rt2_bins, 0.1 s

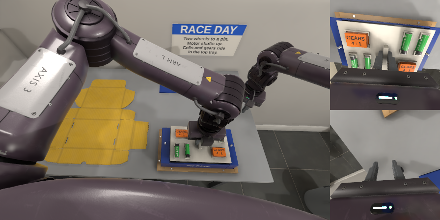R 546 -282 60, 0 0 -100, 26 96 0, 36. L 345 -97 104, 0 0 -100, 9 -100 0, 11. Base. Head 7 57. Camera 126 5 640, 54 7 -84, 12 -99 0

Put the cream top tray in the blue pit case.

0 128 128 128 128 128 128 172 128 128 128 128 128 128 255 128 128 128 128 128
